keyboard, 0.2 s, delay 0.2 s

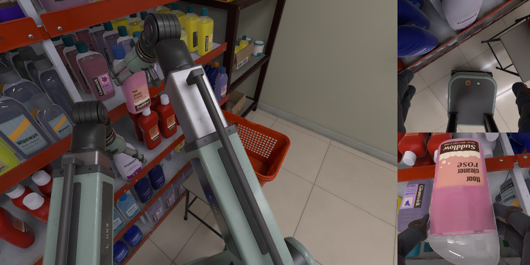R -207 305 549, -55 67 50, -68 0 -74, 75, tips 0 -48 145, 12 44 146, -12 45 146. L -260 542 374, -3 99 10, 95 0 31, 126, tips 0 75 145, 12 -74 147, -12 -74 147. Camera 1513, 0 72 70, 100 0 0

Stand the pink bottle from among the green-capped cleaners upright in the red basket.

R> d34 f26 w20 e2 x15
